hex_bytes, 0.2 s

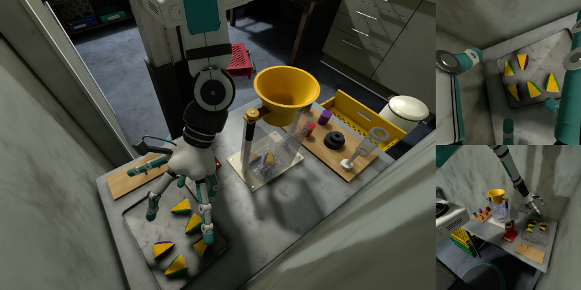R -103 436 166, -36 80 -49, 52 60 61, 120, tips 0 -68 147, 113 -37 129, 40 55 147, -40 55 147, -113 -37 129. Camera 673, -3 81 58, 100 3 0

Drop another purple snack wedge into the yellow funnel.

864780A3C85887A8583CE800800800800800800800800800800800800800800800
